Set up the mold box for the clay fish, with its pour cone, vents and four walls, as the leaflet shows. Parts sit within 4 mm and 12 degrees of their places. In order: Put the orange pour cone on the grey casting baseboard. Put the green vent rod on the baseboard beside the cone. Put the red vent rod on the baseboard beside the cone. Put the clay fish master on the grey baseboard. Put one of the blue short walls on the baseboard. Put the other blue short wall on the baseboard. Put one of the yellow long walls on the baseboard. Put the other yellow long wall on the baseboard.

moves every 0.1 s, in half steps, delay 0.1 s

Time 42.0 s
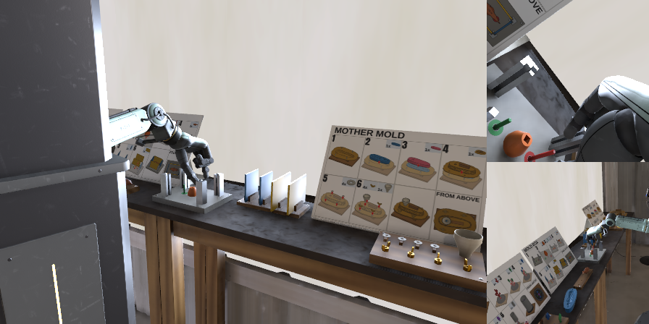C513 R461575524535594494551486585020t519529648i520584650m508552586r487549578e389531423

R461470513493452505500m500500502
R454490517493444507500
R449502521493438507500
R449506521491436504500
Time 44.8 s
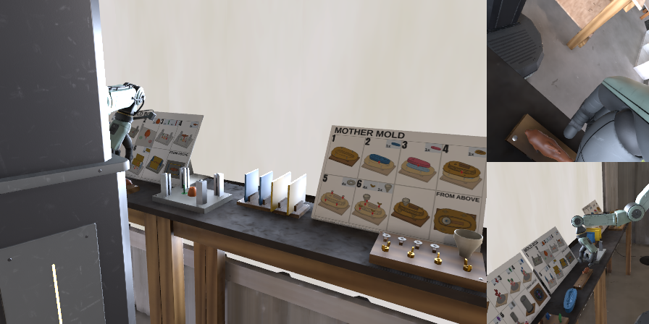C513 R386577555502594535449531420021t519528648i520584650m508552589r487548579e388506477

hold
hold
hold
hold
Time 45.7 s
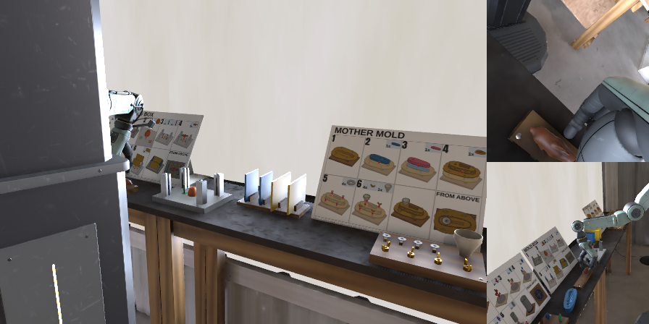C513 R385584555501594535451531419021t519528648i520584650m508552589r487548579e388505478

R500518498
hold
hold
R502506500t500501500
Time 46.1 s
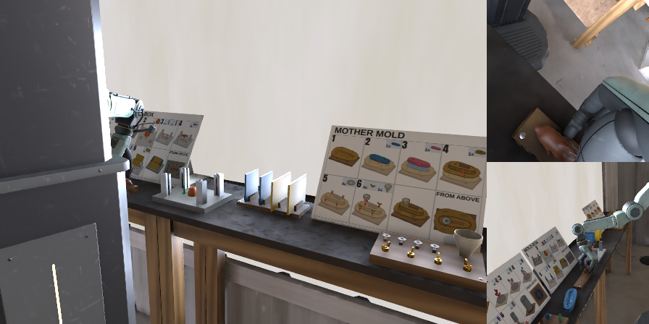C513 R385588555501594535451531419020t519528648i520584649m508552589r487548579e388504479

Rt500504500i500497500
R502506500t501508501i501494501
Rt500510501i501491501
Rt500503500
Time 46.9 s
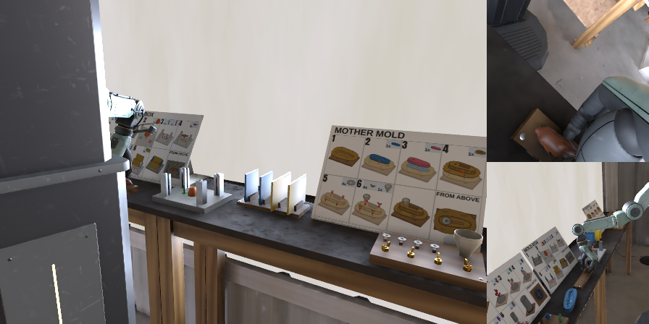C513 R385589555501594535451531419010t519535648i521577650m508552589r487548579e388504479

R502500500i501491498m500500496r500500497
R502486500m500500496r500500497
R502470500500502500500m500500496r500500497
R507462497500512500500t501506498i501494498m500500496r500501497
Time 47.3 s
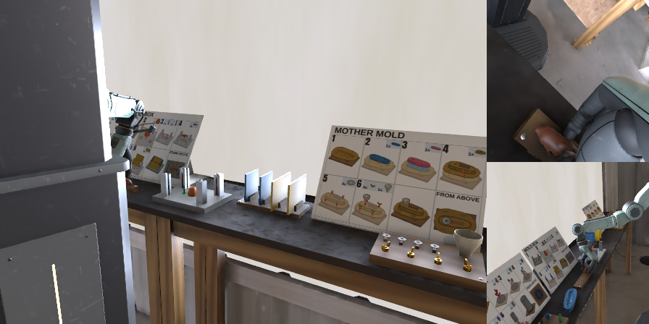C513 R386588555501594535451531419009t519537648i521577650m508552583r487548574e388504479

R516464493500524500500t501507498i501492498m500500496r500501497
R527474487500540500500t501508498i501491498m500500496r500501497
R538484485500554500500t501510498i501490498m500501497r500501497
R544488484500562500500m500501498
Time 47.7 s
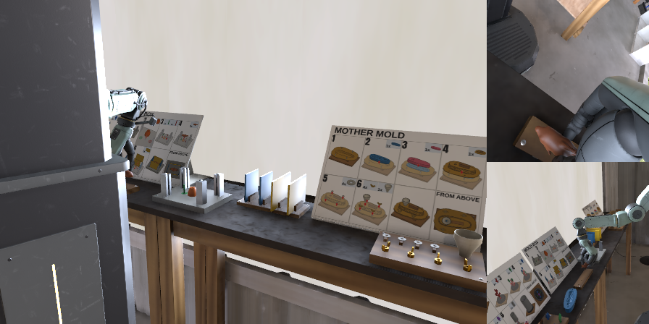C513 R390580553508594535436531429010t520536648i521577650m508552578r487549570e390508474

R546488483500564500500i502489497m500501499r500501498
R546488483500566500500t501510497m500501499r500502499
R546486483500566500500
R546486483500566500500
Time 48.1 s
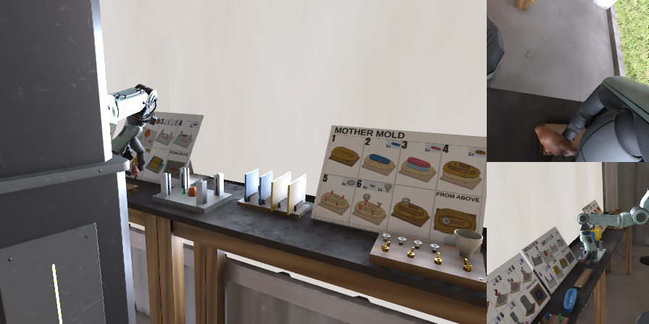C513 R400577549523594527410531468010t520536648i521577650m508554576r487551568e394515465

R548486485500566500500
R548486485500566500500
R548486485500566498500
R548488483500568498500
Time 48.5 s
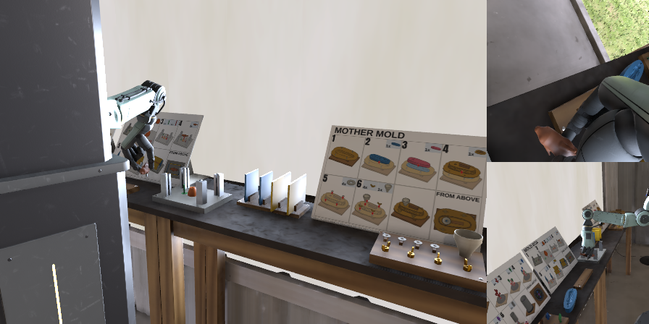C513 R411574545533594512406531516010t520536648i521577650m508554576r487552567e397519457

R550486485500566500500
R550486485500566500500
R550486483500566498500
R550488485500566498500
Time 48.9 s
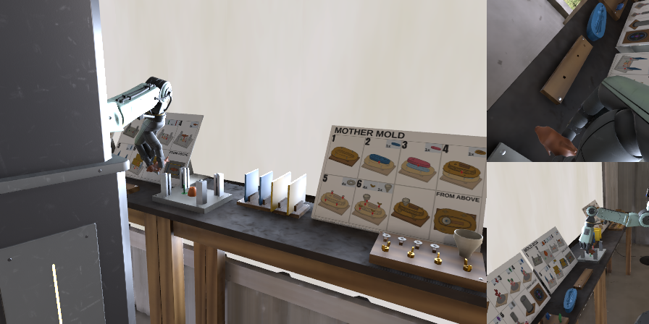C513 R423571541534594493427531561010t520536648i521577650m508554576r487552567e398522451

R552486486500566500500
R552486484500566500500
R552486484500566498500
R552486484500566498500
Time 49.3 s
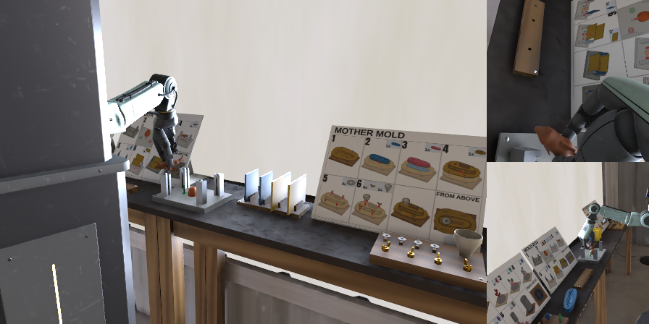C513 R434568537526594478466531589010t520536648i521577650m508554576r487552567e399523448

R552486484500566498500
R552486482498566498500
R552490482498564500500
R548514485500560500500
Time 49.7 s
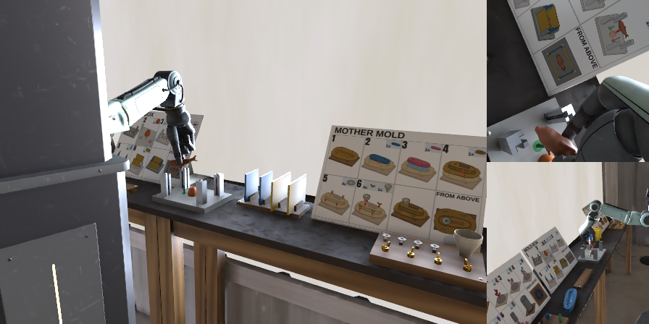C513 R445565532512594467515531594010t520536648i521577650m508554576r487552567e401523448

R542540486500552498500
R524552490500532498500
R509550496500512498500
R500532498
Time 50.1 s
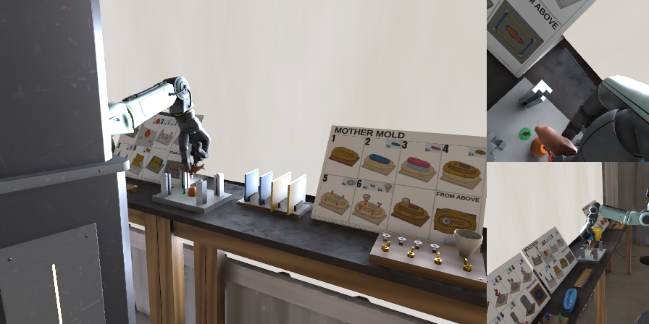C513 R453572529499594465549531582010t520536648i521577650m508554576r487552567e403522448

hold
Rt502509498i501491498
Rt502505499i500495499
R500502500t502504500i500496499m500499502r500499501
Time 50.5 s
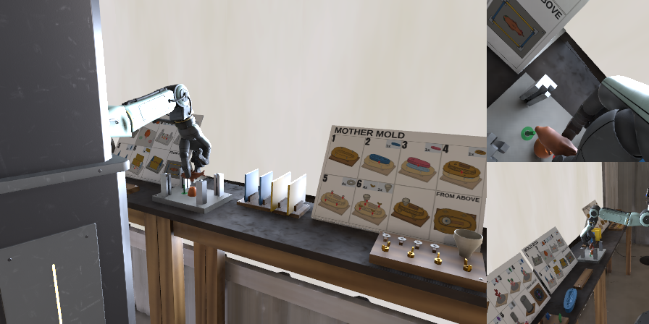C513 R454576529499594465550530581010t520536648i521577650m508554576r487552567e403522447

R502508500499502504500m500499503r500499502
R502514498499502506500t500504499
R502516498501502504500m500500502r500499502
R500516500
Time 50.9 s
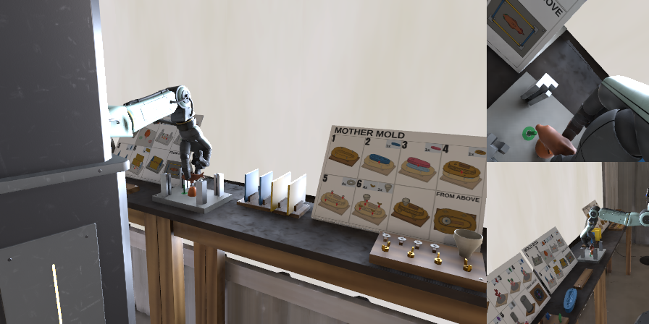C513 R454578529497594465549532581011t521536649i520578650m508553578r487551569e403522448

R500514500500500500500
R500514500
hold
R500502500
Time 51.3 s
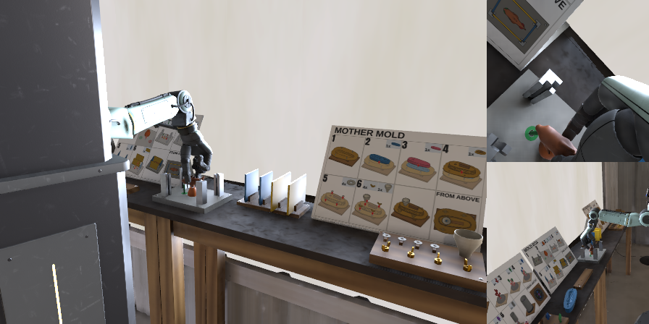C513 R454581529496594465550532581011t521536649i520578650m508553579r487550570e403522447

hold
hold
Rt499502500i500498500
Rt500500501i500499500
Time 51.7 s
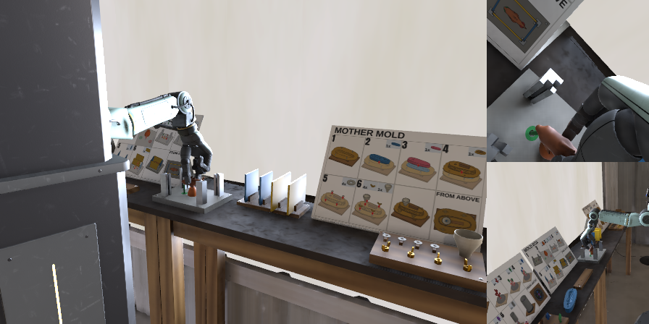C513 R454582529496594465550532581011t521535649i521577650m508553579r487550570e403522447

Rt500499500i500501500
hold
Rt500499499i500501500
Ri500502500
Rt500495500i499505500
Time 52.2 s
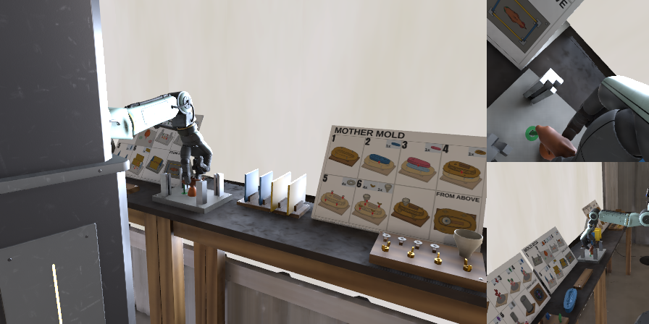C513 R454582529496594465550532581013t520534649i521579650m508553579r487550570e403522447

R500498500t500495500m500498504r500499504
R500484500m500499506r500499506
R498468500t499498500m500500505r500499507
R498452498m500501505r500499505
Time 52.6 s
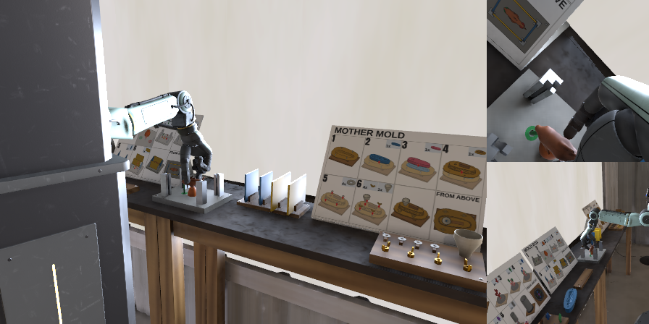C513 R454579529496594465550532581020t520529649i520584650m508552584r487549575e403522447

R500440498m500500503
R502438500m500500503r500500502
R500446502m499500503
R500468500
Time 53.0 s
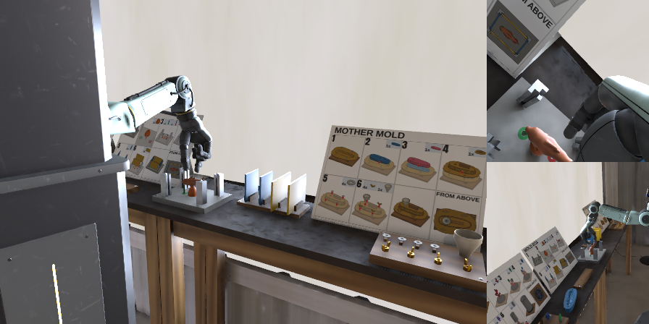C513 R454568529496594466550531581021t520528649i520584650m508552587r487548579e404522448

hold
R500500500
hold
hold
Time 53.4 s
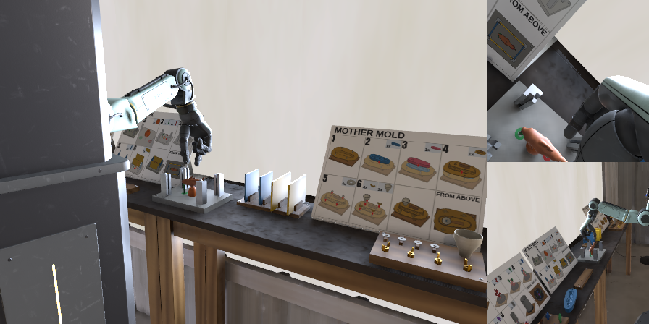C513 R454564529496594465550532581021t519528649i520584650m508552589r487549580e405521449

Rt500496501i500506501m500500505
Rt500483502i500518502m499502522
Rt500470501i507532501m498527549
Rt500467498i510532498m498565552
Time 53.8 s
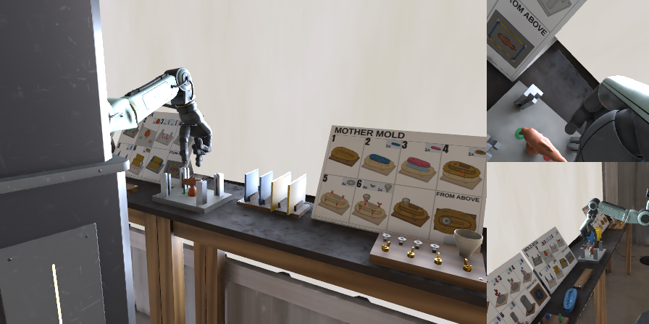C513 R454564529496594465550532581038t519518650i520598652m507552605r487549580e405521449

Rt500475497i509521497m500561534
Rm502541509
Ri502503499m503519500
hold
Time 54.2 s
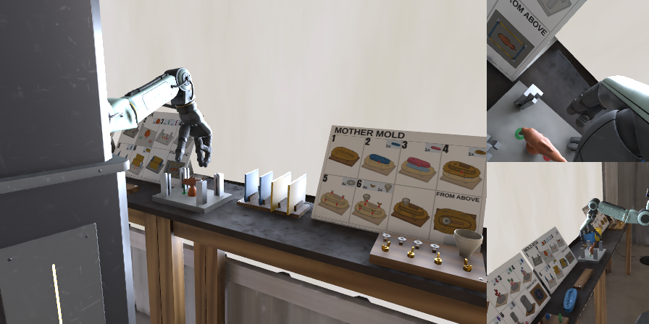C513 R454564529496594465550532581114t519488648i530625649m507617650r487549580e405521449

hold
R507486497502506500500t500506501i500496501m500497500
R517474497506516503500t500509501i500493501m500493500
R531480496509530504500t500511501i500490500m500490500
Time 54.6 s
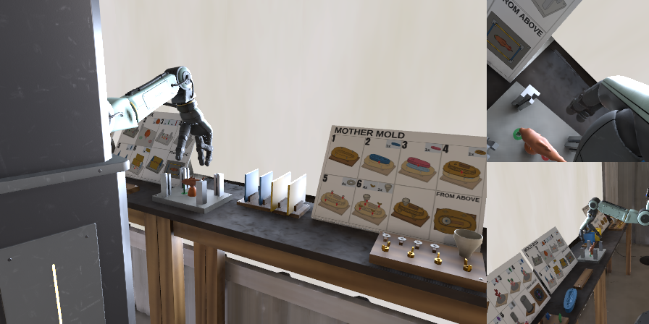C513 R455562529494594467552531579113t520491648i531622650m508623650r487549580e405521449

R546494493514542503500t500511500i500490500m500490500
R559500491518552502500t500511500i500490500m500489500
R563502488522560500500t500511500i500490500m500489500
R565502488523562498500t500510500i500490500m500489500
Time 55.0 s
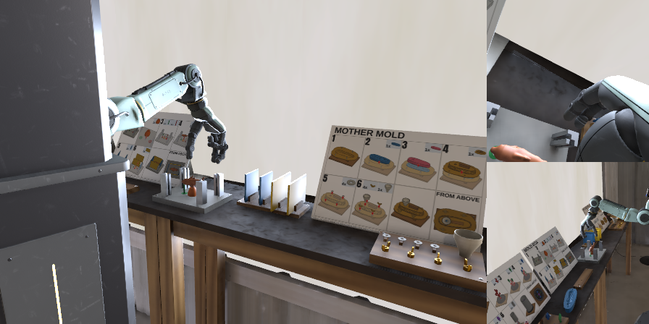C513 R465561528483597482576524560085t520505649i531609650m508609650r487549580e408521448

R563502488521562496500t500511500i500490500m500489500
R562502488522562492500t500511500i500490500m500489500
R562504488520560490500t500510500i500489500m500489500
R559504489519560487500t500509500i500489500m500489500
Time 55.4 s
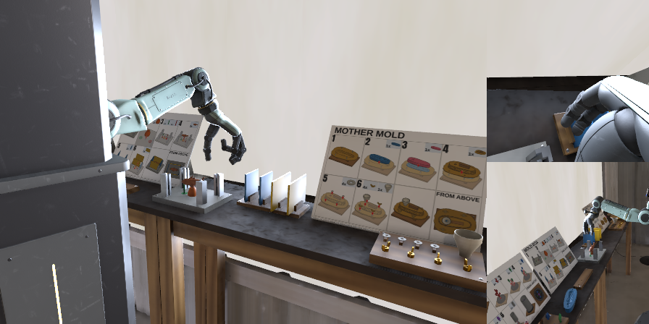C513 R480561526484598508597515521058t520518649i531596650m508595650r487549580e410521445

R559504491519560485500t500509500i500489500m500489500
R559504491518560483500t500509500i500489500m500489500
R557504491514558482500t500509500i500494500m500494500
R550504494512552482500t500504500i500494500m500495500
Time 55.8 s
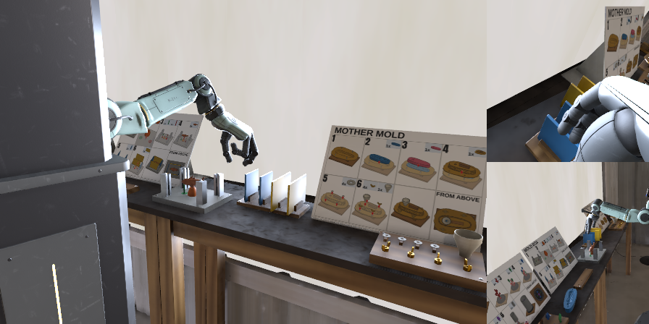C513 R494562525501597525597505476033t520529649i531582650m508581650r487549580e410521446

R541506498507544483500t500504500i500496500m500496500
R527516499504530489500t500500499i500499500m500499500
R514524501502516492500t500505499i500497499m500498499r500500499
R506518499501508496500t500501500i500499500m500499500r500499500
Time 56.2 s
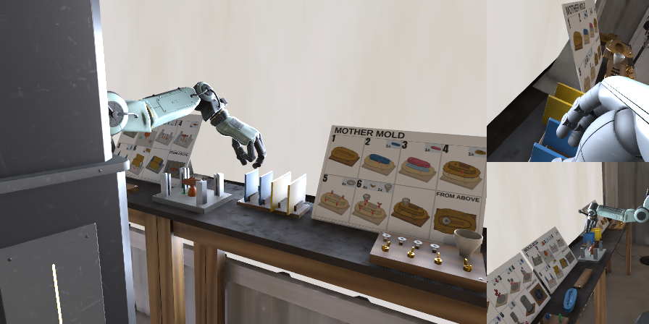C513 R503565524518594528587498450025t520533648i531578650m508578650r487549580e413518450

R500506498m500499500r500499500
Rt500504499i500497499m500498499r500500499
Rt500501500i500500499m500500501r500501500
R500504500i500501500
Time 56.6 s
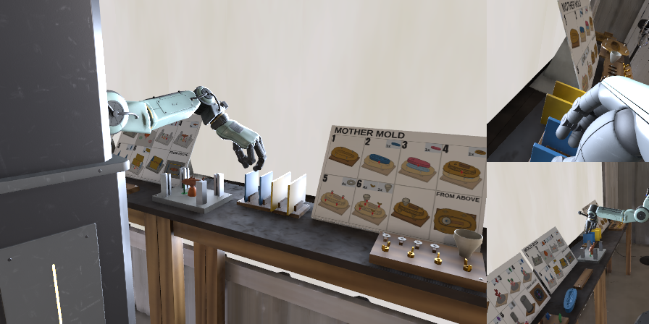C513 R503566524520594528585497448020t520536648i531575649m508576649r487548579e413518451

R502520500i500502501m500501501r500500501
R502536500
R500534500
R500522500500500498500
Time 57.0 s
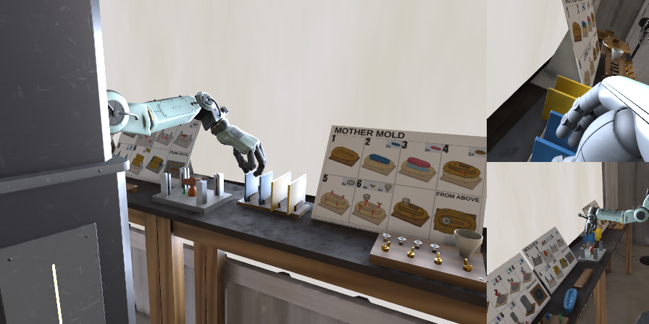C513 R503572524520594527585497448022t520536648i531577650m508577650r487548580e413518451

R498510500
hold
hold
hold
Rt500501500i500498500m500498500
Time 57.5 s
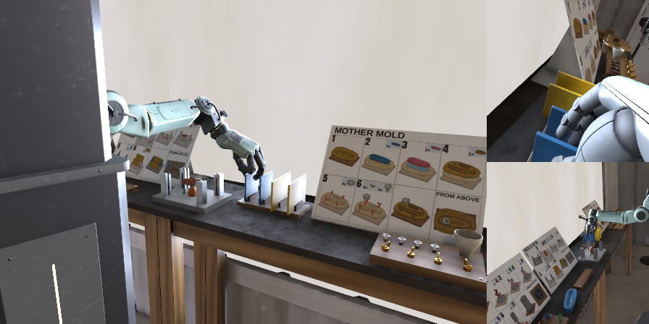C513 R503574524521594528585496448022t520536648i531577650m508577650r487548580e413518451

R502500500500498500500t500505500i500495500m500494500
Ri500495500
Rt500504500i500494500m500494500
Rt500504500i500494500m500494500
Ri500494500m500494500
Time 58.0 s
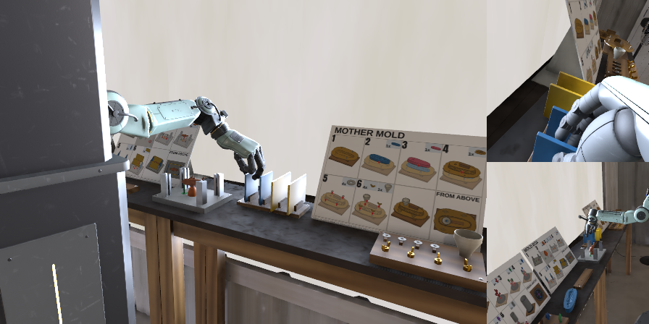C513 R504574524521594528586496449012t520540648i531571650m508571650r487548580e413518451

Rt500504500i500494499m500494499
Rt500504500i500494499m500495499
Rt500503499i500498499m500498499
R498498498t501509497i499497499m499497498r500500497
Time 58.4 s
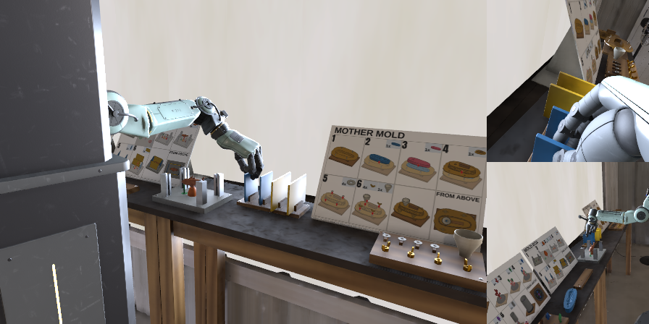C513 R504574524521594528586496449003t520542649i531565650m508565650r487548580e413518451

R498484500t501515495i498495498m499494497r500500496
R500468500500502500500t501515495i498494498m499493497
R500454500i498492497m499492496r500500496
R496444501
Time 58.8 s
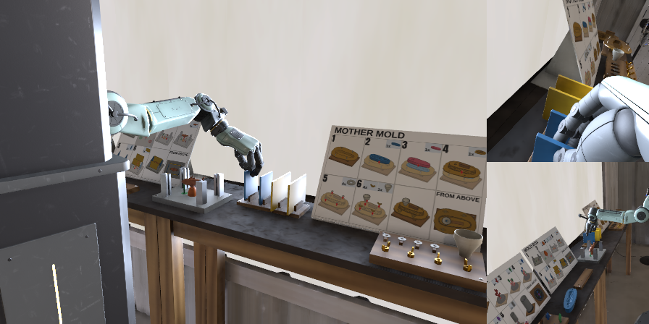C513 R503570524521594528586496448001t520544648i530565650m508565650r487548576e413518451

R481428504r500500497
R460416508i499492497r500501497
R430428515
R404450520m500493497r500501497
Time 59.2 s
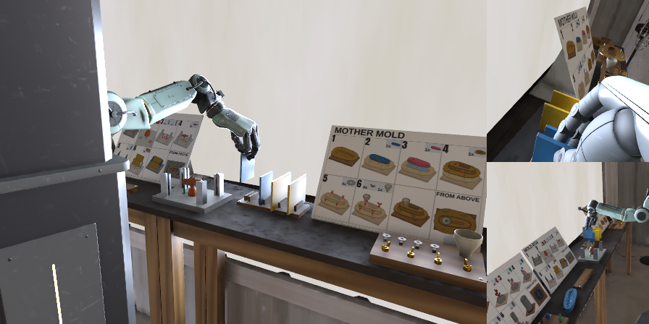C513 R499555525521594528585496448001t520544648i530565650m507564650r487549572e411518451

R389476523
R385492524r500501497
R385500524
R385500524
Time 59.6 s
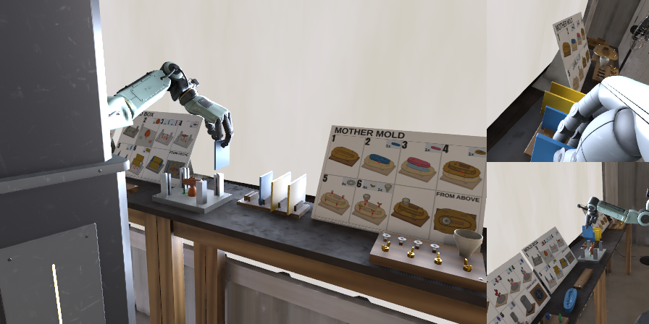C513 R476548530521594528585496448001t520544648i531564650m508564650r487550569e401521451

R383500524r500501499
R385500524
R400500521
R417504516
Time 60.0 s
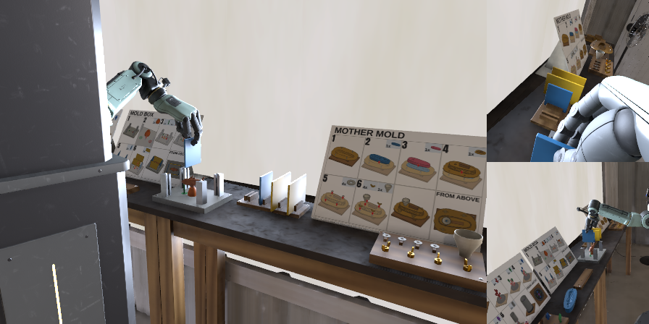C513 R451547535522594528585496448001t520544648i531564650m508564650r487551567e392522452

R445516512
R470526506
R487518504
hold
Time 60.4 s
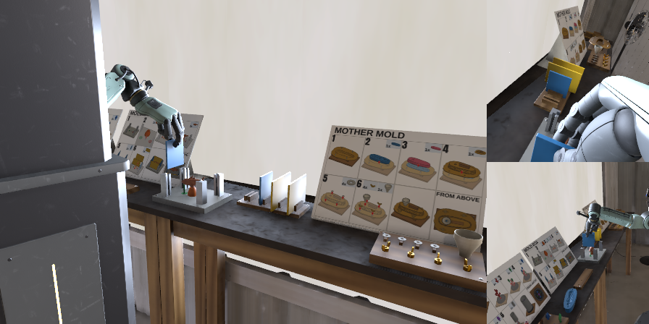C513 R438550537521594527585496448001t520544648i531564650m508564650r487551567e387522452

hold
hold
R500510500498500500500
R500518502496502497500
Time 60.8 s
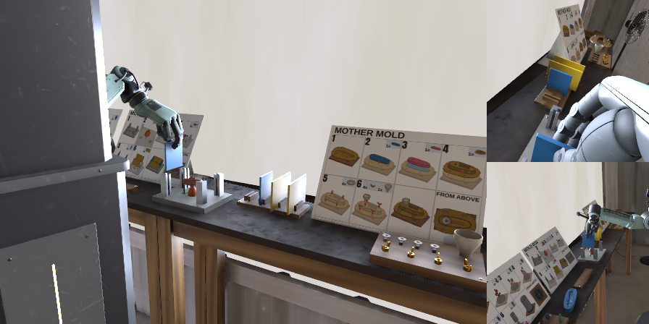C513 R438551538521594527585496448001t520544648i531564650m508564650r487551567e387522452

R500522502
R500524500
R500536498
R500550500
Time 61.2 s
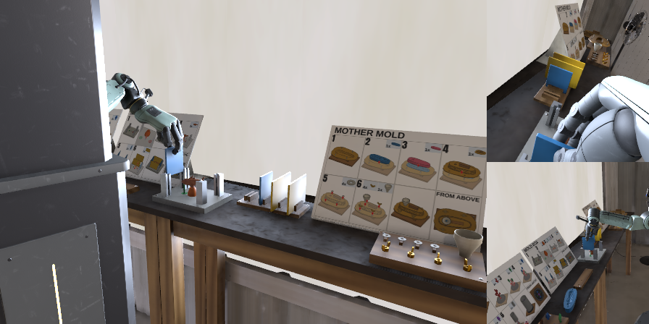C513 R438557538522594526585494447001t520544648i531564650m508564650r487551567e387522452

R498560500
R498560500
R500546500
R500528500
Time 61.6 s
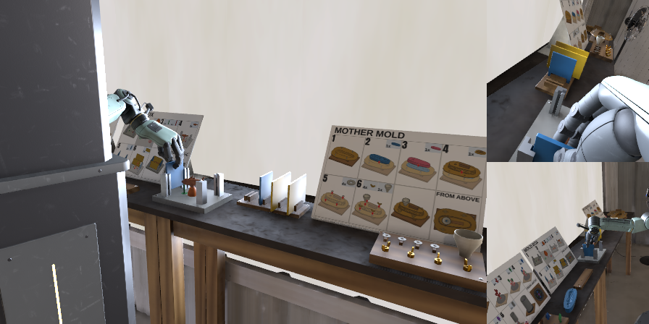C513 R438570538522594525585494447001t520544648i531564650m508564650r487551567e387523451

R498512498
hold
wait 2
R500500500t501507498i499496499m500496498
R500500500500498500500t501500500i500499500m500499500
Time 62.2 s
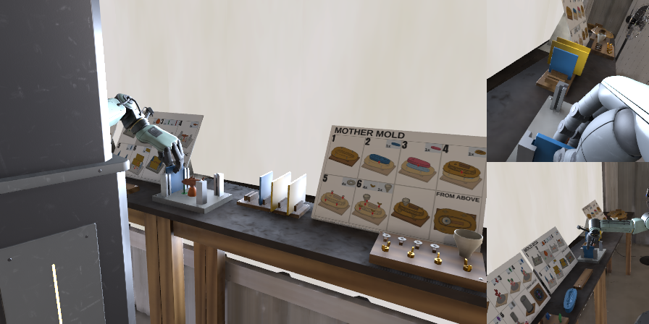C513 R438572538522594526585494447001t520544648i531564650m508564650r487551567e387523450

Rt500499500i500501500m500501500
hold
Rt500499500i500501500m500501500
Ri500501500m500501500
Rt500495500i500506500m500506500r500500501
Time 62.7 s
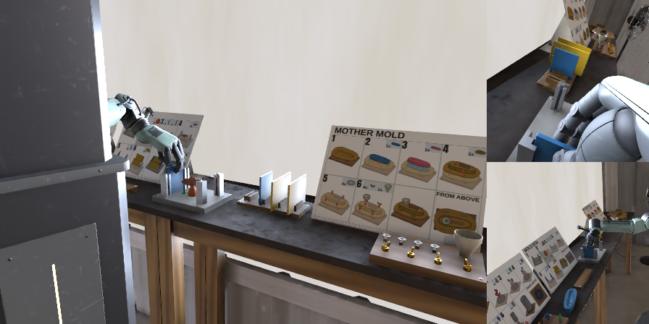C513 R438572538522594526585494448005t520542649i531566650m508566650r487551567e387524450

R500498500t500492500i500511500m500511500r500498506
R498486502i500509500
R498472502500502500500t500497500m500505500r500499506
R504458499r500499507
